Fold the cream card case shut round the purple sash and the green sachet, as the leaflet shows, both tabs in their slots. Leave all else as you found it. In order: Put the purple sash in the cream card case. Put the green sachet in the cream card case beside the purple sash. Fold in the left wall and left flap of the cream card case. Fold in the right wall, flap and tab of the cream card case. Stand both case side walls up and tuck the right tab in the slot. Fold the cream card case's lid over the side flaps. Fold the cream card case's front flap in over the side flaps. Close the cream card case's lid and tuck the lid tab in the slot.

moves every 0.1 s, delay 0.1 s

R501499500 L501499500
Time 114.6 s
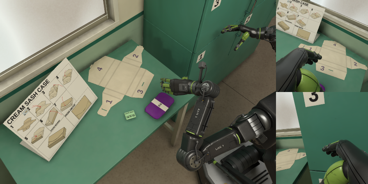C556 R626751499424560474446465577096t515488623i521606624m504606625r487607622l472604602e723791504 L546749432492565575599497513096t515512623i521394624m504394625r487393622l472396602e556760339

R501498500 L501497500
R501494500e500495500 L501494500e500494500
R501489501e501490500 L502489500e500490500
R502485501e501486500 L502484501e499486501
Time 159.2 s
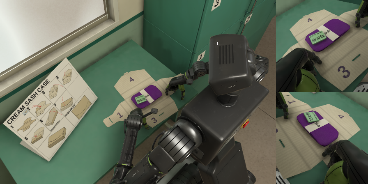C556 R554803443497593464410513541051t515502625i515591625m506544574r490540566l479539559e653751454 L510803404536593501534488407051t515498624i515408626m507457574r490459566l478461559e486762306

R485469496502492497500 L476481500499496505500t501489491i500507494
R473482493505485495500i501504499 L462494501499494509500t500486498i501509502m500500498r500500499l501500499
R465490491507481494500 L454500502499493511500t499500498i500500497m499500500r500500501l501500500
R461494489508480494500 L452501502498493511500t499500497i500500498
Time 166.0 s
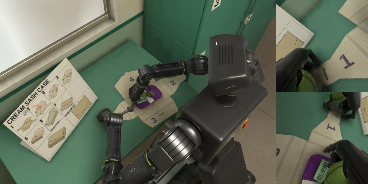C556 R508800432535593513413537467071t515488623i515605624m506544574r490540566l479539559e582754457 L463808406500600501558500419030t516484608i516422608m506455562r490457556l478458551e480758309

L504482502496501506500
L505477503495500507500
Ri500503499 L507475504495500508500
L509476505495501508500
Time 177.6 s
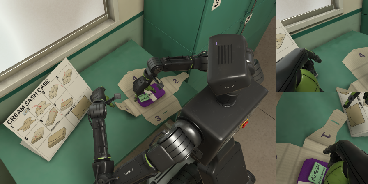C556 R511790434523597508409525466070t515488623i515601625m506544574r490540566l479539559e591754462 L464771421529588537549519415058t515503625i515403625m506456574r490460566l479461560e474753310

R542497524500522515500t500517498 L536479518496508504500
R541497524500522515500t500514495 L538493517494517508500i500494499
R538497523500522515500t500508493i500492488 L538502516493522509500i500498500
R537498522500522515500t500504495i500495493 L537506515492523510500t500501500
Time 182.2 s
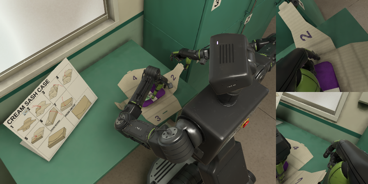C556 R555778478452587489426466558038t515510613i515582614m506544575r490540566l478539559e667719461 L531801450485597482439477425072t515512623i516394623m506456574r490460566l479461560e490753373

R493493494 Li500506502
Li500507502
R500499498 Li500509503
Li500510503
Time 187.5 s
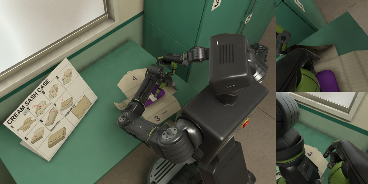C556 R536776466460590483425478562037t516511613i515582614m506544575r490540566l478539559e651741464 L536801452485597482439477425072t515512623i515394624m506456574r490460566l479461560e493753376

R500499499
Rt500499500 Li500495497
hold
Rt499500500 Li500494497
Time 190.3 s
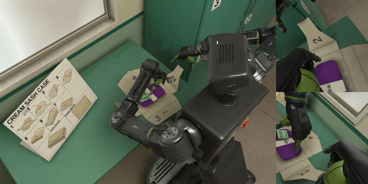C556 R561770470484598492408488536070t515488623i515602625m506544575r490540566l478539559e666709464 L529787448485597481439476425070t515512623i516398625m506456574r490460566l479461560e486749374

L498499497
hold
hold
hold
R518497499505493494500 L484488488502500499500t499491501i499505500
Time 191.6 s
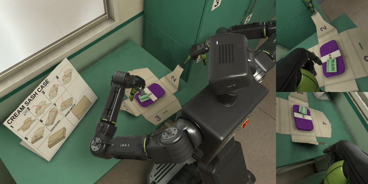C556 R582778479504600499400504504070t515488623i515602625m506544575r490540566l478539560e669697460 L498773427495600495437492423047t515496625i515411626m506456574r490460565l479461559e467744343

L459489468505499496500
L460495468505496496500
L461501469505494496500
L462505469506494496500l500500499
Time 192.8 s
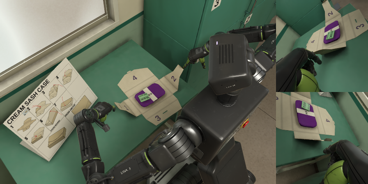C556 R581783478504600499400504504070t515488623i515602625m506544575r490540566l478539560e669701462 L465786401508599511447514416051t515498624i515408625m506456575r490460566l478461559e469742306

hold
hold
hold
R500499500 L500499500
L501499500501500500500
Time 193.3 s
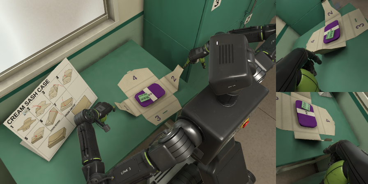C556 R581783478504600499400504504070t515488623i515602625m506544575r490540566l478539560e669701462 L465786401507599511447514416051t515498624i515408625m506456575r490460566l478461559e469742306

R501499500 L501499500
hold
hold
hold
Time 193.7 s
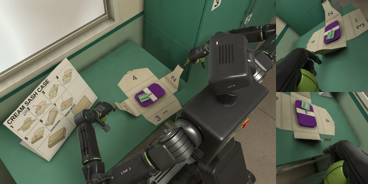C556 R581783479504600500400504504070t515488623i515602625m506544575r490540566l478539560e669701462 L465786401507599512447514416051t515498624i515408625m506456575r490460566l478461559e469743306

R484496487500496505500 L515498511501502499500
R468492476500492510500 L530496522503504498500
R463494475500489512500 L536497527506505496500
R464498478499487512500 L535500526509506494500
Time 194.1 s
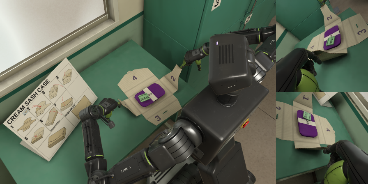C556 R572782472495600499400495496070t515488623i515602625m506544575r490540566l478539560e668705462 L473785408510598515444518419051t515498624i515408625m506456575r490460566l478461559e469745310

R470504481498489513500 L529504522511505492500
R477509486497492514500 L522507516511503491500e511516506
R481511488497493515500 L520508513511502491500
R482511489498494515500 L519509513512502492500
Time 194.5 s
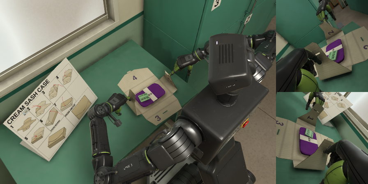C556 R559784465475597494405474481070t515488623i515602625m506544575r490540566l478539560e663718464 L486787418523593529442537427051t515498624i515408625m506456575r490460566l478461559e473753315

R484513491498495512500 L515510510511501492500
R486514492498495509500 L511511507510500492500
R487513492498495508500 L509511506510500492500
R486513492498495508500 L510511506509500493500
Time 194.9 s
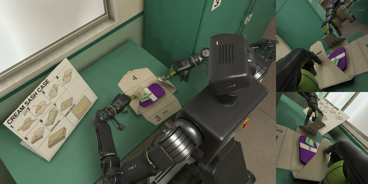C556 R551790461460591487413458475070t515488623i515602625m506544575r490540566l478539560e660731462 L492792423535583543447555436051t515498624i515408625m506456575r490460566l478461559e480761317

R485513492499495506500e486526495 L511509507505500496500
R486512492500494503500 L511506507
R491507495500496501500 L507503504
Li501500501
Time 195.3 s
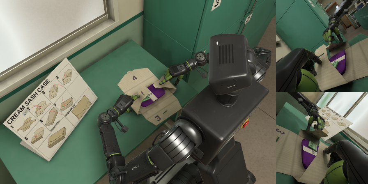C556 R545796458454587482419451469070t515488623i515602625m506544575r490540566l478539560e655743459 L497795426539578548450562439051t515498624i515408625m506456575r490460566l478461559e486766320

hold
hold
hold
R500499499
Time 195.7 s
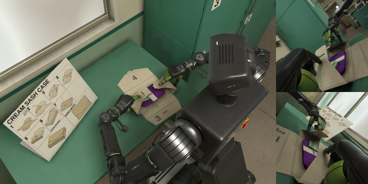C556 R544796458454587482419451469070t515488623i515602625m506544575r490540566l478539560e654744459 L497795426539578548450562439051t515498624i516408626m506456575r490460566l478461559e486766320

R498499498 L504499502497500502500
R496499496 L510499506492500506500
R496499496 L512499507490500509500i499500499
R497498497 L510499506490500509500
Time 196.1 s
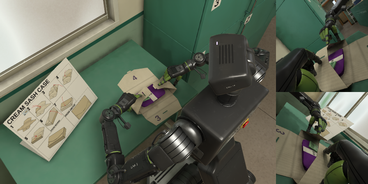C556 R543796457454587482419451469070t515488623i515602625m506544575r490540566l478539560e653744459 L500796428534584541447554435051t515499624i516408626m506456575r490460566l478461559e484765321

R498498497 L508499505491500508500t500495500i499501500m500500499r500500499
R499498497500500501500 L508499504492500507500t500490501i500506501m500500497r500500497l500500498
R498498497 L509499504491500507500l501500497
R497498497500500500500 L509500505490500508500t501494500i501504500m500500497r500500497
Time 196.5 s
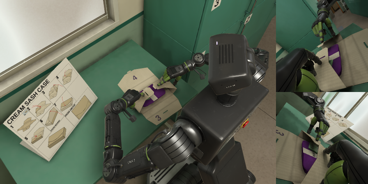C556 R542796456454587482419450469070t515487623i515602625m506544575r490540566l478539560e653745459 L503796430524593529441537428045t514494625i515411626m506456573r490460565l478461558e480761325

R494499495501500496500 L507500504492500507500t501499499i501500500m500500497r500500497l501499497
R491500492503500492500 Lt501501498i500498500m500500497
R491500492504500491500 Lr499499499l500499499
R493500494503500492500 L500499499t500501498i499498499m500500501l500500501
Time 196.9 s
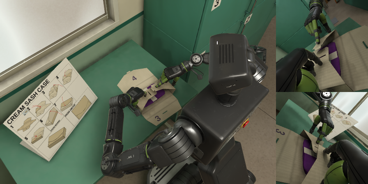C556 R540796454461591484415458468071t515487623i515602625m506544575r490540566l478539560e650743463 L505797432516597520439526425043t515492624i515412626m506456569r490460561l479460555e477760331

R495500495503500493500 Lr500500501
R496500495503500494500t500502501 L500499499500500500500i500498500m500500502r500500502l500501502
R497500496502500495500
Lm500500502
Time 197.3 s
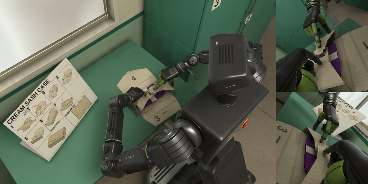C556 R538797453470595488411468466071t515487623i515602625m506544575r490540566l478539560e646741467 L505797431516597520439526425045t515493622i515410626m506456571r490459563l479461557e477760331

Lt500503503r500500501l500500501
Lt500504503
Lt500503502i500499500r500500501
R500499499 Lt500502500i500498499m500500502r500500502l500500502
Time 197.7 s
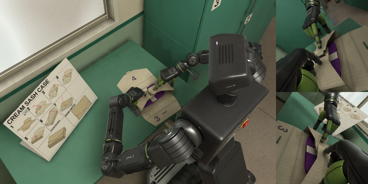C556 R538797453472595489411470466070t515488623i515602625m506544575r490540566l478539560e645741467 L505797431516597520439526425049t515497625i515410626m506456572r490459564l478461558e477760331

hold
Rt501501501 Ll501500501
hold
R499500498501500499500 L500499498
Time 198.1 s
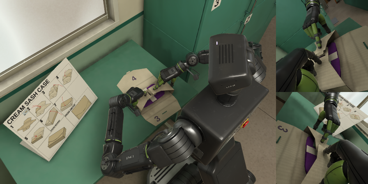C556 R538797453472595489411470466069t515489623i515602625m506544575r490540566l478539560e645741467 L505797431516597520439526425051t515498624i515408625m506456574r490459566l479461559e477760331

R498501498501500497500t501500500 L499499497
R498500497501500496500e493498505
R498500498502500496500t500499500 L499499497501500500500
R498500498i500505498
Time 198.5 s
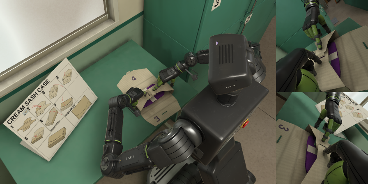C556 R537797452476597490410474465069t516488623i515602625m506544575r490540566l478539560e643741468 L504797431516597520439526425051t515498624i515408625m506456574r490459566l479461559e477760330

R497499497
R497499496500500499500i500506498 L500499499
R497500496i500505498
Ri500503499
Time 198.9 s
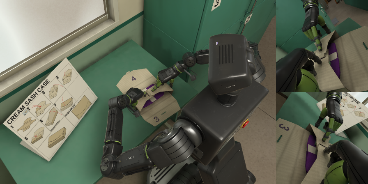C556 R536797451478597491409476465072t515487623i515605624m506544575r490540566l478539560e641741469 L504797431516596521439526425051t515498624i515408625m506456574r490459566l479461559e477760330

hold
Rt499501500i500499500
hold
R500499499i500499500
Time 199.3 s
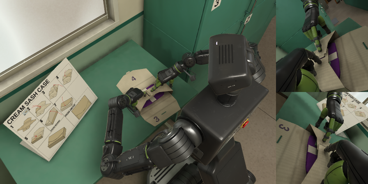C556 R536798451478597491409476465072t515488623i515606623m506544575r490540566l478539560e641742469 L504797431516596521439526425051t515498624i515408625m506456574r490459566l479461559e477760330

hold
R499499498
R499499498501501499500
R498499497t501500500
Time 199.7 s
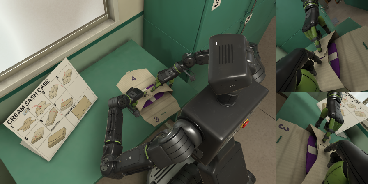C556 R535798451478597491409476465072t514488623i515606623m506544575r490540566l478539560e640742469 L504797431516596521439526425051t515498624i515408625m506456574r490459566l479461559e477760330

R498500497500500499500
R498500498500500499500
R499500498501500499500
R499499498501500499500
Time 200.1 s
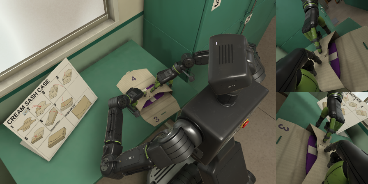C556 R535798450480598492409478466072t515487623i515606623m506544575r490540566l478539560e639742469 L504797431516596521439526425051t515498624i515408625m506456574r490459566l479461559e477760330

R499499498
hold
hold
hold
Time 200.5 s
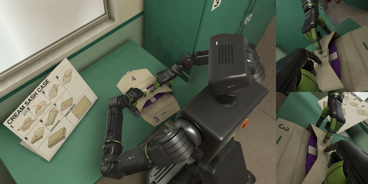C556 R534798450480598492409479465072t515487623i515606623m506544575r490540566l478539560e639743469 L504797431516596521439526425051t515499624i515408625m506456574r490459566l479461559e477760330

hold
Rt500501500
Rt501502500
R500499499500500499500t501504500 L500499500
R500499498t501504501
R499499498t500504501 L501499500500501500500
R499499498
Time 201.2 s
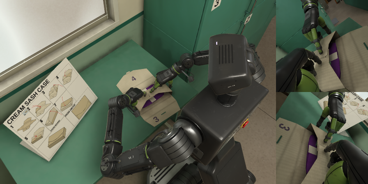C556 R534798450481598492408480465070t516490623i515606623m506544575r490540566l478539560e638743469 L504797431516596521439526425051t515499624i515408625m506456574r490459566l479461559e477760330

R499499498
R498499497501501499500
Lt501498500
R500499498500500500500
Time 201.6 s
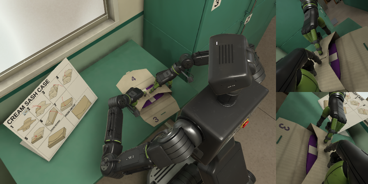C556 R534798449482598493408481466070t515490623i515606623m506544575r490540566l478539560e637743469 L504797431516597520438526426053t514500624i515408625m506456574r490459566l479461559e477760330

R500499499 Lt501496501
hold
Lt501495501
Rt500502500 Lt502495501
hold
Lt502495501
Ri501498501 L500499499501500499500t502495500
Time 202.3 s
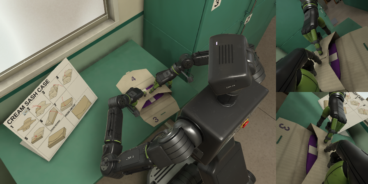C556 R534798449482598493408481466070t515490623i515606623m506544575r490540566l478539560e637743469 L504797431516597520438526426052t515500624i515408625m506456574r490459566l479461559e477759330

R501498499500500502500i501496501 Lt502494500
R501497499499501503500t501502501i501495502 L499498499502500498500
R501497499499501503500i500497501 L499498499503500498500
R502497500499500504500i499502500 L498497498503500498500
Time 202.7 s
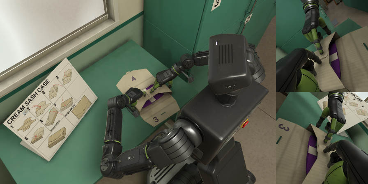C556 R534798449480598492408478466069t515489622i516602624m506544575r490540566l478539560e639743469 L503797431518596522438528426051t515498624i515408625m506456574r490459566l479461559e477760329

R503496501499500504500i499504499 L495496496503500497500e498497494
R504496501499501503500 L494496495503500497500
L497497496t500499500
R501498500500500500500t500498500 Lt499503500
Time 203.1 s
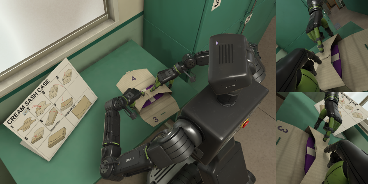C556 R534797450474596491409473467068t516491623i515605624m506544575r490540566l478539560e641742468 L502795430522594526440534428047t516494625i515408625m506456574r490459566l479461559e477759327

Rt499496500 Lt499504500
hold
hold
R503484503 L498484498
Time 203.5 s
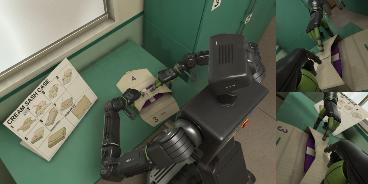C556 R535796450474596490409473467072t515488623i515606624m506544575r490540566l478539560e641742468 L502795429522594526440534428050t516498625i515408625m506456574r490459566l479461559e477759327

R504471508500501499500 L497472498500499500500
R498474513498506495500 L501477500497492498500
R492484514496511492500 L505490503495486496500
R493492509497509494500 L504496503497489497500
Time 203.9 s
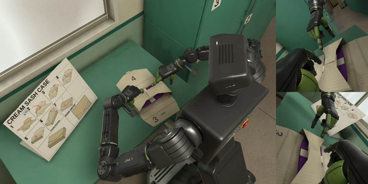C556 R535788454477597490407475471072t515488623i515606624m506544575r490540566l478539559e642738470 L501787429522594526444533424051t515498625i515408625m506456574r490459566l479461559e475756326

R497497503
hold
hold
hold
hold
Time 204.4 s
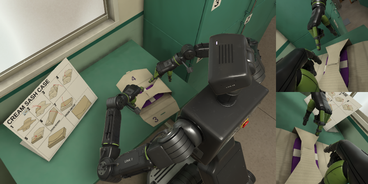C556 R533786456482598489404480479072t515488623i515606624m506544575r490540566l478539560e640738471 L502787430522594525453533418051t515498625i515408625m506456574r490459566l479461559e475757325

R501499498 L500500499
R501500498 L500500498
hold
hold
hold
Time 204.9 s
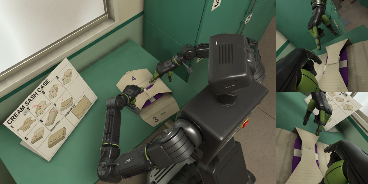C556 R533786456482598489404480479072t515488623i515606624m506544575r490540566l478539560e640738471 L502787430522594525453533418051t515498625i515408625m506456574r490459566l479461559e475757325

R492498508498509494500t500513502i500489502 L505501503497491498500t500497498i500507493
R483497518495518487500 L509501507494481496500t499496496
R479497522494521485500t500513501i500487500 L511501509493478495500t499494493i500505493
R479498522495521485500i500489493 L511501509493478495500t500494498i500502501
